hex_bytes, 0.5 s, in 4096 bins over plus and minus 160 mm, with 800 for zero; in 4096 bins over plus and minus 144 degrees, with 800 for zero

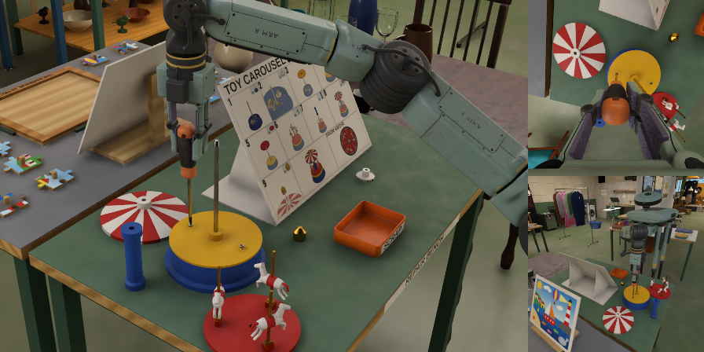R -107 606 1085, 1 100 1, 95 0 -31, 31. Base. Camera 835, 2 52 85, 100 -4 0

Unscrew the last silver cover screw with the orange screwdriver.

7F87FB85D7FE7FD76BD1D800800800
